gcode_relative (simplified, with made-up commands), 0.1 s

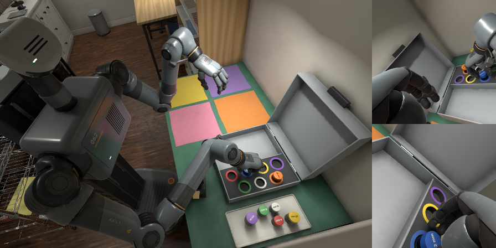R 613 15 831, 2 -8 -100, 97 26 0, 40, tips 16 18 123, 26 74 125, 6 74 125, -13 42 60. L 461 257 1059, 16 -7 -98, -89 42 -17, 48, tips 16 -15 123, 26 -79 125, 6 -80 125, -15 -79 121. Base. Camera 495 -309 1599, -18 57 -80, 98 13 -13

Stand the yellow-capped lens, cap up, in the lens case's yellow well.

T1 G91 G1 X0.0 Y0.0 Z0.3 A0.0 B0.0 C0.0 S40.8
T1 M100 (ring) 0.1 0.3 1.0
T2 G91 G1 X0.0 Y0.0 Z0.0 A0.0 B0.0 C0.0 S48.4
